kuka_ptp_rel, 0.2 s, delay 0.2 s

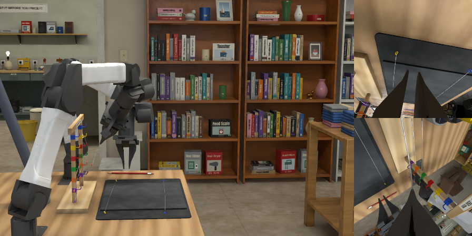R joints 53 25 65 82 47 -36, 206 54 1004, -49 49 -72, -86 -16 48, 0. L joints 8 -15 131 59 66 -79, 265 239 880, 1 -42 -91, 100 4 0, 16. Camera 431 -1500 1303, 1 99 -14, 100 -1 0

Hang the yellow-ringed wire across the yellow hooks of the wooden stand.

R: PTP_REL {A1 0.04, A2 0.00, A3 -0.24, A4 0.77, A5 -0.35, A6 0.23}
L: PTP_REL {A1 0.96, A2 -0.23, A3 0.95, A4 -1.30, A5 0.10, A6 1.14}
